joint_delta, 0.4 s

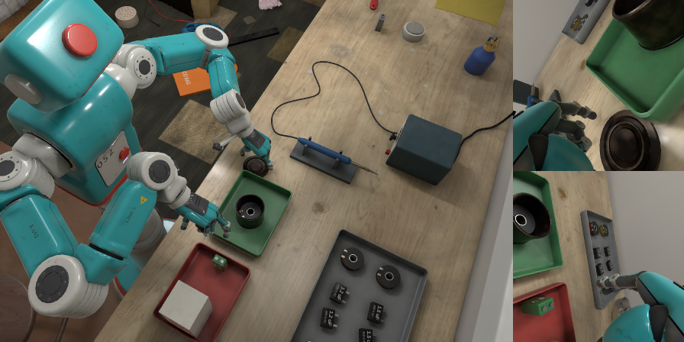R joints 97 32 -76 125 59 -102 59, 337 -50 1028, 11 -28 -95, 93 36 0, 63, tips 10 -8 81, 16 69 82, 4 70 83, -6 26 43, -14 26 39. L joints 29 67 -34 133 39 -75 54, 321 190 904, 0 0 -100, -100 2 0, 47, tips 10 8 80, 10 -69 80, 4 -29 49, -6 -26 44, -14 -26 40. Torso joints 355. Camera 524 -242 1704, -21 44 -87, 88 47 3

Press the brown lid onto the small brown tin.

Rt500501500i500500500m500500500r500500500l500500499 L477475478480451519504500t499500500i500500500m500500500r500500500l500500500
